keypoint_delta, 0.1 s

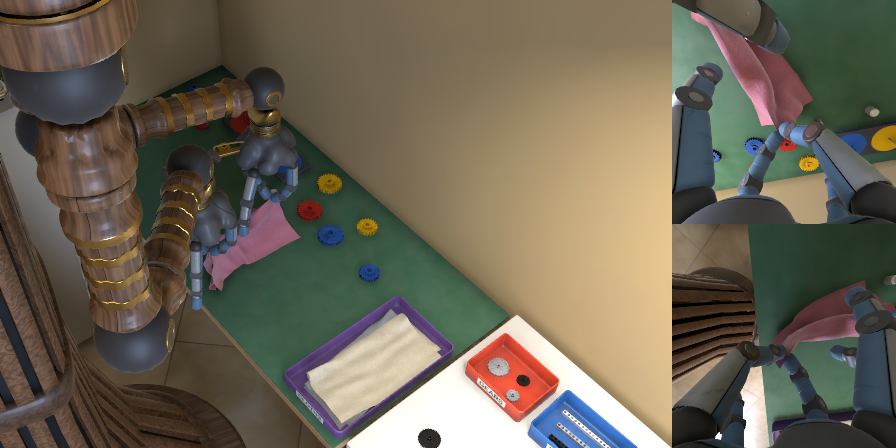R -218 1408 1160, 2 99 16, 99 0 -10, 0, tips 0 -9 177, 115 0 177, 0 10 177, -123 0 175. L -105 1416 1321, 1 100 -4, -92 2 39, 0, tips 0 4 177, 115 0 177, 0 -15 177, -116 0 177. Base. Camera 2297, 2 75 66, 100 -3 0

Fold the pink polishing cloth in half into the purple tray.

R508492501494501491493502487t500509495i500500500m500485491r494500495 L505490496501500499501499498t500490494i500500500m500516491r500500500 B500500500
